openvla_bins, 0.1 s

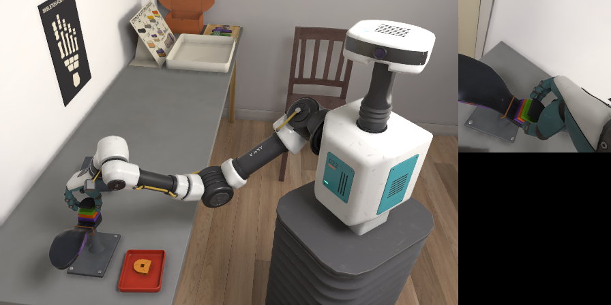R -404 153 1102, -3 80 60, -98 -13 13, 48, tips 15 14 124, 24 77 125, 6 77 125, -10 41 58, -22 41 52. Base. Camera 979, 2 -80 -60

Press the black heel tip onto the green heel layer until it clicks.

129 122 125 129 128 129 136 128 129 128 127 127 128 128 127 128 128 127 130 128 128 128 128 128 128
